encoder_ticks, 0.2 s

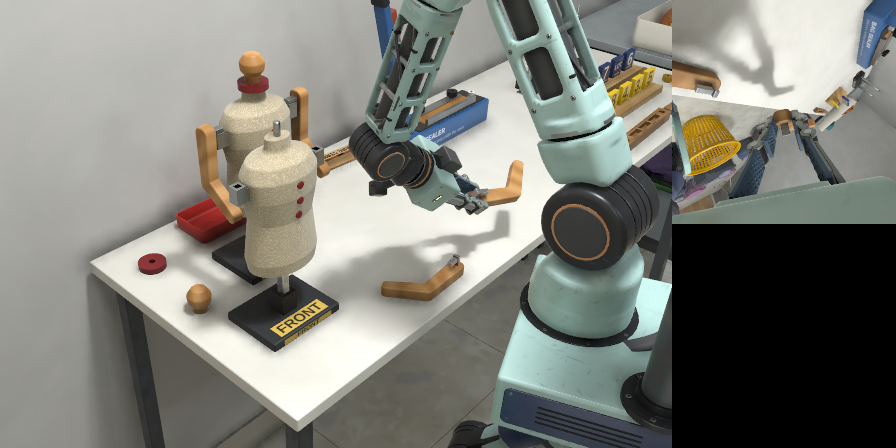R joints 19 26 5 138 -68 61 14, 237 -278 117, -36 -72 -59, 62 -66 42, 26. Torso joints 284. Camera 28 842 799, 31 -77 -55, -92 -38 1
2263,2340,2110,3619,1274,2741,2206,26,284

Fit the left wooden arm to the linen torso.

2260,2312,2106,3609,1309,2752,2259,0,284
